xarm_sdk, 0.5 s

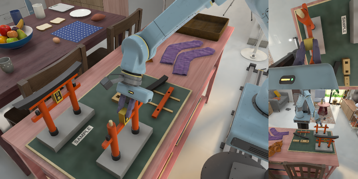R 496 416 207, 0 55 -84, 100 -1 0, 20. Base. Camera 232 748 660, 41 -63 -66, -85 -52 -3
arm.set_servo_cartesian([496.2, 416.0, 206.6, -179.9, -33.1, 89.4])
arm.set_gripper_position(236)
base.move(0.0, 0.0, 0.0)

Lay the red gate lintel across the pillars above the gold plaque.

arm.set_servo_cartesian([496.2, 416.0, 205.6, -179.9, -33.0, 89.4])
arm.set_gripper_position(450)
base.move(0.0, -0.2, 0.0)
